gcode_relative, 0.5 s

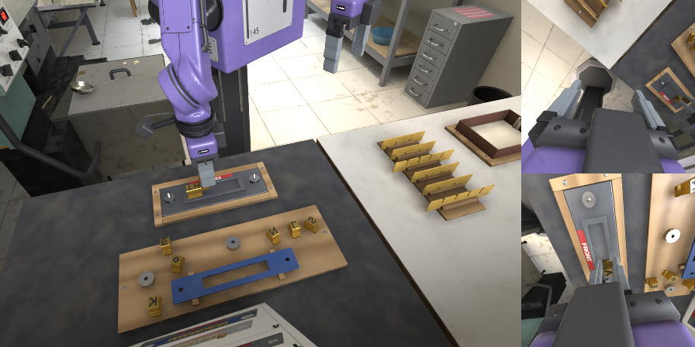R 335 -421 71, 0 0 -100, 88 -48 0, 18. L 415 -82 231, 0 0 -100, 0 -100 0, 94. Base. Camera 720 -665 526, -48 51 -71, 73 68 -1

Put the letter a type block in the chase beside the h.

T1 G91 G1 X-3.0 Y3.7 Z-21.4 A-0.2 B-0.3 C-0.4 S10.3
